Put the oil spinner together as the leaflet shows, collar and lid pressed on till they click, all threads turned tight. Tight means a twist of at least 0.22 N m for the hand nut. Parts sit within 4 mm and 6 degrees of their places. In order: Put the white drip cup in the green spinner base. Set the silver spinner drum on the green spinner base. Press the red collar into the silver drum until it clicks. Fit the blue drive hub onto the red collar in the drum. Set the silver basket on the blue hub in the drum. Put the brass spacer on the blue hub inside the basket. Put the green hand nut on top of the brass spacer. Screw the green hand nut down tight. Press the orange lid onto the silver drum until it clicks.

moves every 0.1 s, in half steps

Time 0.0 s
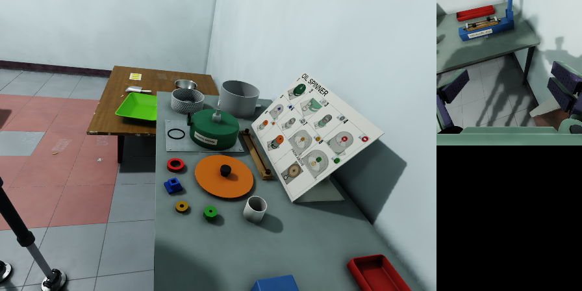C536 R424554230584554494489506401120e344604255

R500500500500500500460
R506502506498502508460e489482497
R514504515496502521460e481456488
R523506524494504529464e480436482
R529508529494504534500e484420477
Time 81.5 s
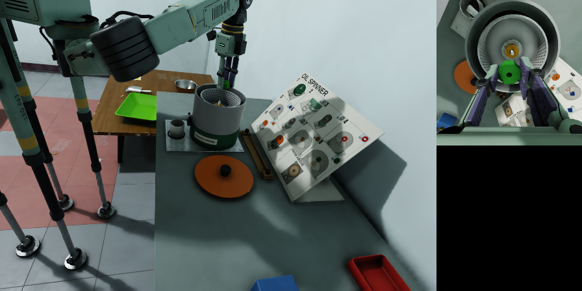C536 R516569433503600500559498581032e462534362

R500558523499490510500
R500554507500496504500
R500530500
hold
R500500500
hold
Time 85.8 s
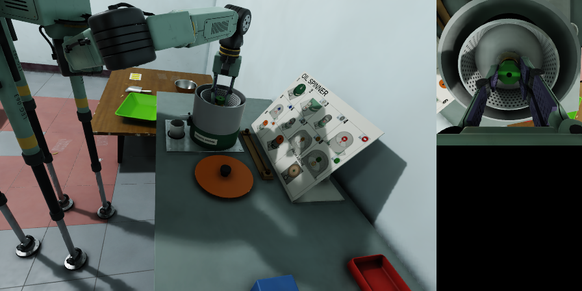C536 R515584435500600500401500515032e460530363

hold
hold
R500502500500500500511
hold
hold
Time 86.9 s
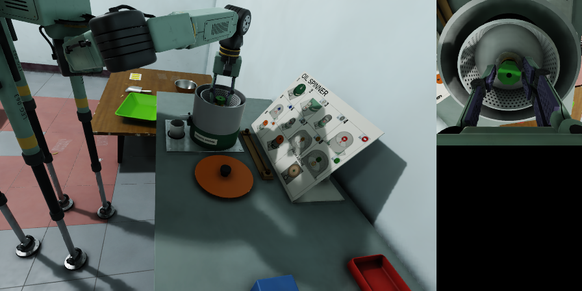C536 R515584435500600500400500495043e461532363

R500500500500396500500
R500500500500392500500
R501500502500392500500
R500500500500394500500e509522499
R500500500500394500500e500500500
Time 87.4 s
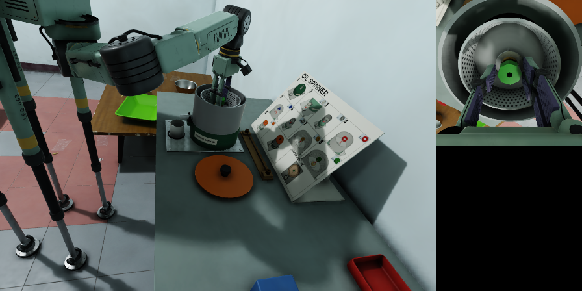C536 R515584435500600500449500414043e465541362

R500500500499396498500
R500500500499394498500e500500500
R500502500500394500500e500500500
R500500500500394500500
R500500500500394500500e498496501
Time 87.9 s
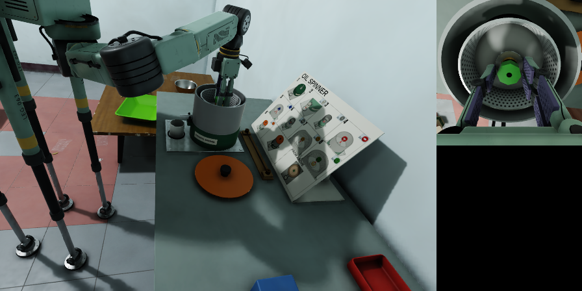C536 R515584435501600500543500410043e465542362

R500500500500394500500
R500498500500396500500e500500500
R500500500500394500500e498492501
R500500500499394498500
R500500500500392500500e498494501
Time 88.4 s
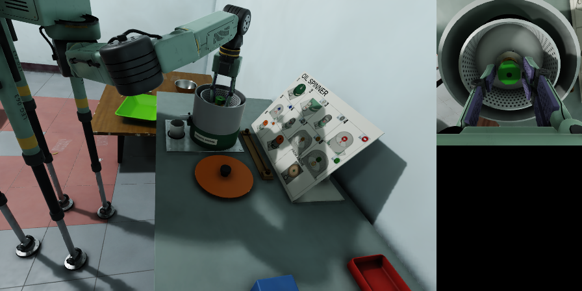C536 R515584435501600500599499484043e465541362

R500502500498392501500
R500500500499396498500e500500500
R500500500500394500500e497494499
R500498500500394500500
R500500500500394500500e500500500
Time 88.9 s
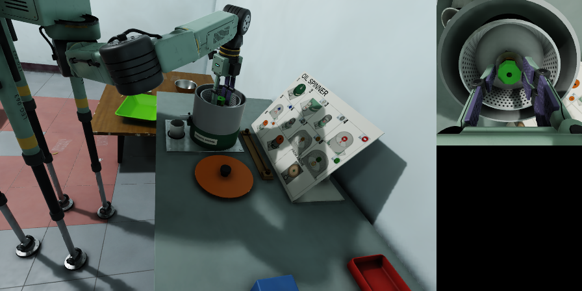C536 R515584435500600500567500574043e465541362

R500502500500394500500e498496501
R500500500500394500500
R500500500500394500500e500498500
R500500500500392500500
R500498500499396498500e505512501
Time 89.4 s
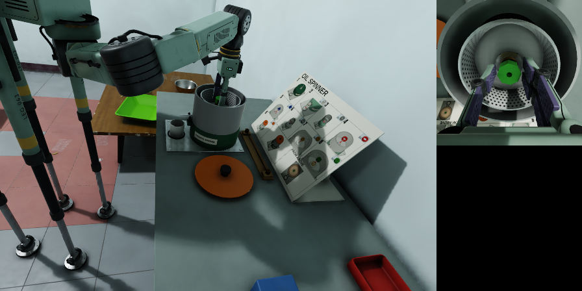C536 R515584435500600500476500597043e465541362

R500500500499416498500
R500500500500458500500
hold
hold
R500500500498500501481
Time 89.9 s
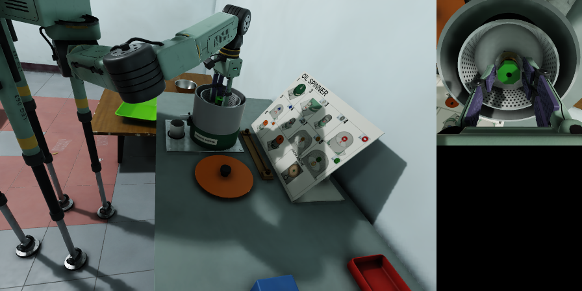C536 R515584435500600501442500581043e466544362

hold
hold
hold
hold
hold
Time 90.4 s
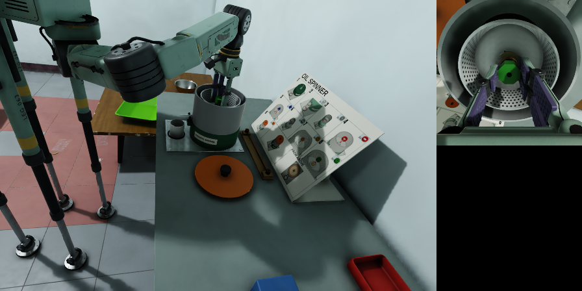C536 R515584435500600500441500581033e466544362

hold
hold
R500500500502524499500
R500500500502566499490
R500500500500596500500
